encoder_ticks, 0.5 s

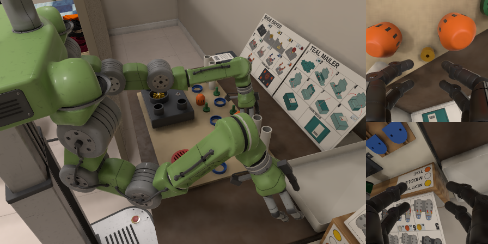R joints 39 -22 83 79 130 134 40, 447 -492 238, 44 -36 -82, 62 78 0, 60, tips 18 -38 147, 18 38 147, -18 38 147, -18 -38 147. L joints -18 55 15 23 37 -96 -93, 712 -45 61, 18 -21 -96, 75 66 0, 42, tips 19 29 147, 18 -29 147, -18 -29 146, -18 29 147. Torso joints 603. Base. Camera 64 -731 839, 33 69 -65, 88 -47 -6
2488,1802,2991,2949,3529,3572,2505,60,18,-38,147,18,38,147,-18,38,147,-18,-38,147,1844,2676,2223,2311,2474,957,995,42,19,29,147,18,-29,147,-18,-29,146,-18,29,147,603,0,0,2048

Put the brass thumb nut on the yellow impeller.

2488,1802,2990,2949,3530,3572,2505,60,18,-38,147,18,38,147,-18,38,147,-18,-38,147,1845,2699,2161,2299,2449,1021,961,25,19,20,147,18,-18,146,-18,-20,146,-18,18,146,603,0,0,2048
